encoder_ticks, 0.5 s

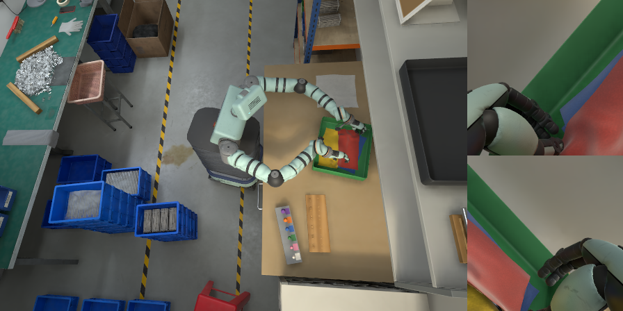R joints 113 49 -85 85 65 -72 98, 745 -86 72, 34 0 -94, 94 0 34, 41, tips 12 13 105, 18 67 106, 3 67 105. L joints 98 39 -65 54 60 -53 59, 833 135 19, 32 -2 -95, -94 8 -32, 5, tips 13 -31 104, 17 -49 105, 4 -48 105. Torso joints 94. Base. Camera 503 -727 1592, -22 32 -92, 95 28 -13
3337,2608,1082,3017,2787,1233,3164,41,12,13,105,18,67,106,3,67,105,3168,2492,1312,2664,2734,1442,2723,5,13,-31,104,17,-49,105,4,-48,105,94,0,0,2048

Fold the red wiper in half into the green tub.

3338,2608,1082,3016,2788,1233,3163,42,12,12,105,18,67,106,3,67,105,3158,2517,1315,2715,2726,1421,2753,11,12,-25,105,18,-49,105,4,-49,105,94,0,0,2048
